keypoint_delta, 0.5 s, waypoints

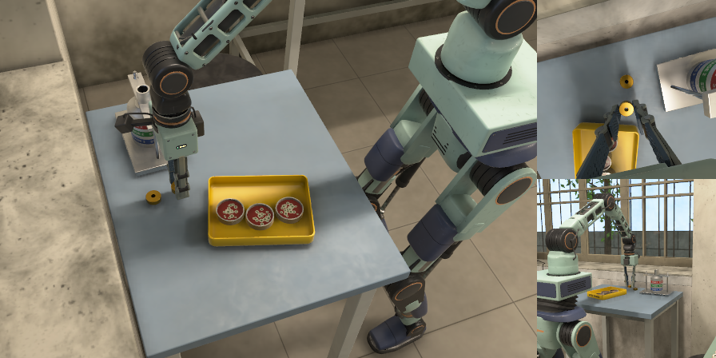R -126 876 695, -1 100 0, -38 0 92, 28. Base. Camera 929, 4 78 63, 100 -5 0

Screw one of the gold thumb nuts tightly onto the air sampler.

R488394525516500524484500477 B500500500
